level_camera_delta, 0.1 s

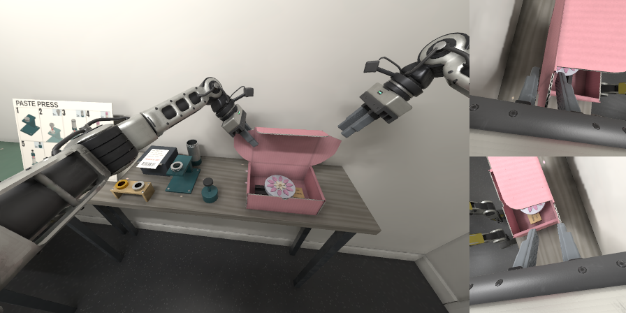R 318 222 398, -49 86 14, 26 -1 96, 30. L 66 293 451, 67 74 -8, -12 0 -99, 26. Base. Head 6 39. Camera 474, 0 63 78, 100 0 0

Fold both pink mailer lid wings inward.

R519518512497489486500 L480482503500500503500 B500500500
